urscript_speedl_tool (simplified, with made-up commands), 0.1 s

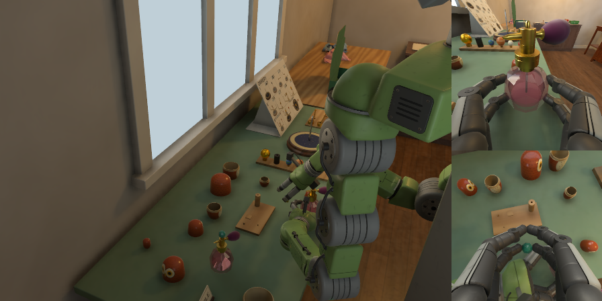R 218 812 1106, -45 83 32, 60 1 80, 0, tips 19 -6 146, 18 7 146, -18 17 146, -18 -16 146. L 324 913 1135, 40 29 87, 91 0 -42, 62, tips 19 38 146, 18 -40 146, -18 -38 146, -18 37 146. Base. Camera 1766, 1 51 86, 100 -2 0

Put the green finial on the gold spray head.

right: speedl(in_tool([-0.030, 0.162, -0.171, -0.12, 0.04, 0.17]), a=5)
right: rq_move(255)
right: set_thumb([0.000, 0.000, 0.000])
right: set_index([0.000, 0.000, 0.000])
right: set_middle([0.000, 0.000, 0.000])
right: set_ring([0.000, 0.000, 0.000])
left: speedl(in_tool([0.000, 0.000, 0.000, 0.00, 0.00, 0.00]), a=5)
left: rq_move(159)
left: set_thumb([0.000, 0.000, 0.000])
left: set_index([0.000, 0.000, 0.000])
left: set_middle([0.000, 0.000, 0.000])
left: set_ring([0.000, 0.000, 0.000])
set_base([0.000, 0.000, 0.00])
